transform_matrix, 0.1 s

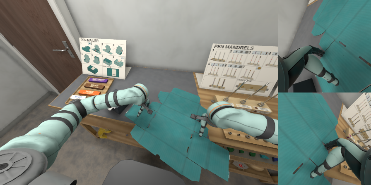R 404 -229 865, -29 -1 -96, 91 -31 -27, 81, tips 13 -10 103, 18 89 104, 2 87 105. L 439 87 865, -21 19 -96, -91 31 26, 81, tips 13 10 103, 18 -89 104, 4 -89 106. Base. Camera 147 20 1353, 65 19 -74, 24 -97 -4
right matrix: 0.293 0.910 -0.292 0.404 0.951 -0.310 -0.011 -0.229 -0.101 -0.275 -0.956 0.865; gripper: 0.081; thumb: 0.013 -0.010 0.103; index: 0.018 0.089 0.104; middle: 0.002 0.087 0.105
left matrix: -0.350 -0.913 -0.212 0.439 -0.931 0.314 0.186 0.087 -0.103 0.262 -0.959 0.865; gripper: 0.081; thumb: 0.013 0.010 0.103; index: 0.018 -0.089 0.104; middle: 0.004 -0.089 0.106
base: 0.000 0.000 0.000

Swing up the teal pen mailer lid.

right matrix: 0.208 0.931 -0.299 0.420 0.972 -0.230 -0.038 -0.220 -0.105 -0.283 -0.953 0.863; middle: 0.004 0.087 0.105
left matrix: -0.269 -0.933 -0.238 0.427 -0.957 0.231 0.173 0.098 -0.106 0.275 -0.956 0.862; index: 0.018 -0.085 0.105; middle: 0.004 -0.088 0.106
